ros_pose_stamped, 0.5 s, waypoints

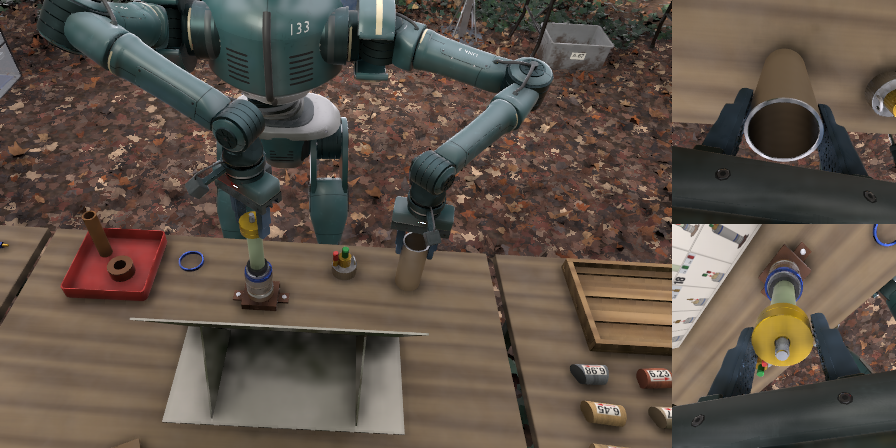R 454 -5 987, 0 1 -100, -61 -79 -1, 46. L 402 308 868, -1 0 -100, -20 -98 0, 53. Base. Camera 1058 124 1633, -69 2 -73, -1 100 4
right_pose: {position: {x: 0.4543, y: -0.0049, z: 0.9866}, orientation: {x: -0.946, y: 0.323, z: 0.002, w: 0.007}}
right_gripper: {position: 0.0463}
left_pose: {position: {x: 0.4016, y: 0.3078, z: 0.8677}, orientation: {x: -0.995, y: 0.099, z: 0.006, w: 0.002}}
left_gripper: {position: 0.0528}
base: {forward: 0.0000, left: 0.0000, turn_left: 0.000}

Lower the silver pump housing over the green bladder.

right_pose: {position: {x: 0.4543, y: -0.0050, z: 0.9982}, orientation: {x: -0.947, y: 0.322, z: 0.002, w: 0.005}}
right_gripper: {position: 0.0769}
left_pose: {position: {x: 0.4016, y: 0.3077, z: 0.8767}, orientation: {x: -0.995, y: 0.098, z: 0.005, w: 0.001}}
left_gripper: {position: 0.0430}
